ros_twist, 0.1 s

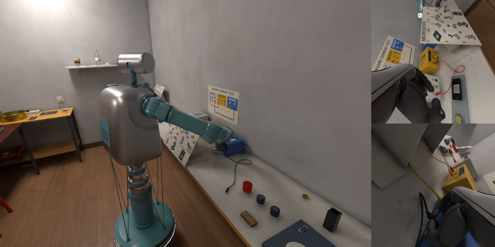R 536 -286 38, 22 -7 -97, 28 96 0, 1, tips 18 35 106, 19 56 108, 7 45 63. L 458 401 254, 32 10 -94, -29 96 0, 9, tips 18 -30 106, 18 -64 108, 6 -44 74. Base. Camera -366 -1021 698, 58 73 -36, 78 -63 -4

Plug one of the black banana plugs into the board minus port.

right_twist: {linear: {x: 0.007, y: 0.002, z: 0.003}, angular: {x: -0.11, y: -0.44, z: 0.19}}
right_gripper: {position: 0.000}
right_thumb: {thumb_x: 0.000, thumb_y: 0.000, thumb_z: 0.000}
right_index: {index_x: 0.003, index_y: -0.010, index_z: -0.006}
right_middle: {middle_x: 0.000, middle_y: 0.000, middle_z: 0.000}
left_twist: {linear: {x: 0.000, y: 0.000, z: 0.000}, angular: {x: 0.00, y: 0.00, z: 0.00}}
left_gripper: {position: 0.009}
left_thumb: {thumb_x: 0.000, thumb_y: 0.000, thumb_z: 0.000}
left_index: {index_x: 0.000, index_y: 0.000, index_z: 0.000}
left_middle: {middle_x: 0.000, middle_y: 0.000, middle_z: 0.000}
cmd_vel: {linear: {x: 0.000, y: 0.000}, angular: {z: 0.00}}
